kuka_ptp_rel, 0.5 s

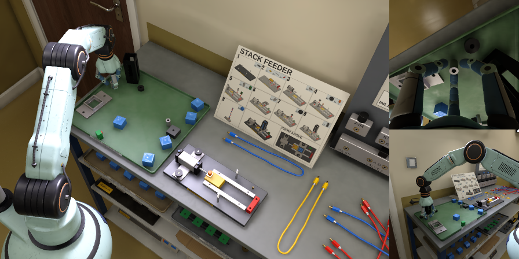R joints -29 51 68 -3 57 87, 548 308 933, 0 0 -100, 55 -84 0, 27, tips 0 -22 146, 19 10 146, -19 11 147. Torso joints 310. Base. Camera -181 -621 2104, 49 35 -80, 57 -82 -1

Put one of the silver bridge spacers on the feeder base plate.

PTP_REL {A1 0.02, A2 0.07, A3 -0.05, A4 0.00, A5 -0.03, A6 -0.02}
GRIP(15.8)
SET_thumb({thumb_x 0.0, thumb_y 5.9, thumb_z 0.0})
SET_index({index_x -5.7, index_y -2.8, index_z 0.0})
SET_middle({middle_x 6.0, middle_y -4.1, middle_z 0.1})
